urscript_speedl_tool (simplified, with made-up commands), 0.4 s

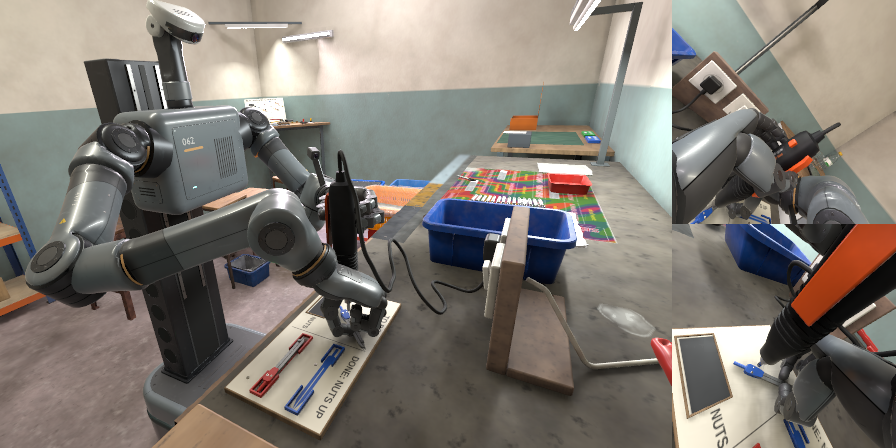R 17 357 434, -2 100 0, 99 2 12, 0, tips 16 34 108, 24 53 109, 6 45 63, -13 39 58. L -1 177 490, -30 -5 -95, -95 0 30, 38, tips 15 -22 123, 26 -76 125, 6 -77 124, -13 -40 62. Base. Camera 370, -2 37 93, 100 5 0

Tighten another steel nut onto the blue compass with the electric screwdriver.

right: speedl(in_tool([0.000, 0.000, 0.000, 0.00, 0.00, 0.00]), a=5)
right: rq_move(255)
right: set_thumb([0.000, 0.000, 0.000])
right: set_index([0.000, 0.000, 0.000])
right: set_middle([0.000, 0.000, 0.000])
right: set_ring([0.000, 0.000, 0.000])
left: speedl(in_tool([0.000, 0.000, 0.000, 0.00, 0.00, 0.00]), a=5)
left: rq_move(195)
left: set_thumb([0.000, 0.000, 0.000])
left: set_index([0.000, 0.000, 0.000])
left: set_middle([0.000, 0.000, 0.000])
left: set_ring([0.000, -0.004, -0.009])
set_base([0.000, 0.000, 0.000])
